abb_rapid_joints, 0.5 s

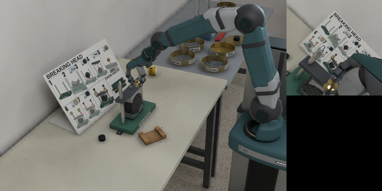R joints 87 10 109 25 0, 104 -536 209, 0 1 -100, 6 -100 -1, 24, tips 16 26 124, 21 65 125, 4 65 125. Torso joints 546. Base. Camera 1169 220 1013, -69 -47 -56, -53 84 -5
MoveAbsJ [86.9,10.3,108.6,24.5,-0.1], vmax, fine, tool0;
g_MoveTo 24.2;
Set_thumb [15.7,25.9,124.4];
Set_index [21.1,64.7,125.4];
Set_middle [4.1,65.4,125.3];
Set_torso [546.5];
Set_base [0.0,0.0,0.0];

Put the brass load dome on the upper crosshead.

MoveAbsJ [87.8,16.8,102.5,23.9,-0.2], vmax, fine, tool0;
g_MoveTo 9.3;
Set_thumb [17.8,43.1,120.1];
Set_index [20.2,53.1,121.5];
Set_middle [4.4,60.6,123.5];
